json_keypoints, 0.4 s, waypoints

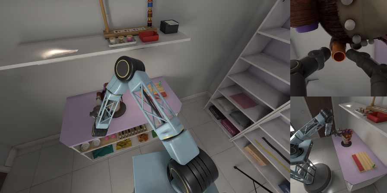R 651 478 243, 99 13 -2, -5 19 -98, 29, tips 0 -27 176, 30 96 175, 0 25 178, -30 97 175. Base. Camera 18 191 937, 66 -10 -74, -15 -99 0
{"arm": {"points": [532.2, 461.6, 245.7, 652.2, 473.0, 267.2, 649.9, 482.4, 219.5], "thumb": [0.0, -27.2, 175.7], "index": [30.3, 96.1, 174.9], "middle": [0.0, 24.8, 178.0], "ring": [-30.3, 97.4, 174.8]}, "base": [0.0, 0.0, 0.000]}

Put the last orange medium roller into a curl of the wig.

{"arm": {"points": [525.9, 460.6, 245.7, 646.0, 471.6, 269.0, 643.6, 481.7, 217.7], "thumb": [0.0, -28.8, 175.7], "index": [30.3, 119.5, 161.2], "middle": [0.0, 26.3, 177.9], "ring": [-30.3, 117.5, 162.5]}, "base": [0.0, 0.0, -0.001]}
